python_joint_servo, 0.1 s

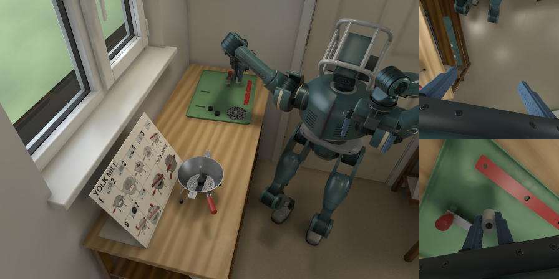R joints 158 52 52 105 59 60 35, -150 -584 61, -1 -1 -100, 30 95 -1, 22. L joints 160 22 -129 75 -30 106 -141, 385 157 401, 0 0 -100, 0 100 0, 110. Torso joints 260. Base. Camera 1208 167 1054, -59 -41 -69, -57 82 0
right.servo_j([2.763, 0.913, 0.903, 1.825, 1.024, 1.054, 0.613])
right.gripper.move(0.022)
left.servo_j([2.799, 0.378, -2.245, 1.314, -0.524, 1.855, -2.454])
left.gripper.move(0.110)
torso.move(0.260)
base.move(0.000, 0.000, 0.000)

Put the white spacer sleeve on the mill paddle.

right.servo_j([2.663, 0.754, 0.951, 1.898, 0.940, 1.118, 0.580])
right.gripper.move(0.002)
